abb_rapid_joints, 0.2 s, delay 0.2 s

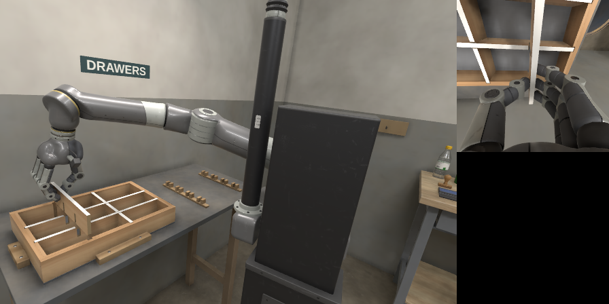R joints -91 76 84 49 -115 103 -61, -273 715 134, -5 21 -98, -98 18 9, 3, tips 0 -16 176, 30 11 178, 0 10 178, -30 11 178. Torso joints 734. Base. Camera -656 -46 499, 87 42 -27, 46 -88 10
MoveAbsJ [-90.9,75.7,84.1,48.9,-114.7,102.7,-61.4], vmax, fine, tool0;
g_MoveTo 2.8;
Set_thumb [0.0,-15.9,175.6];
Set_index [30.3,10.5,178.1];
Set_middle [0.0,10.3,178.3];
Set_ring [-30.3,10.6,177.6];
Set_torso [733.7];
Set_base [0.0,0.0,0.0];

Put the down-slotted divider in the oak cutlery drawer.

MoveAbsJ [-91.0,76.4,83.4,49.2,-114.7,101.9,-60.8], vmax, fine, tool0;
g_MoveTo 0.0;
Set_thumb [0.0,3.1,166.6];
Set_index [30.3,-0.3,173.2];
Set_middle [0.0,-5.7,170.3];
Set_ring [-30.3,0.9,173.4];
Set_base [0.1,0.0,0.0];
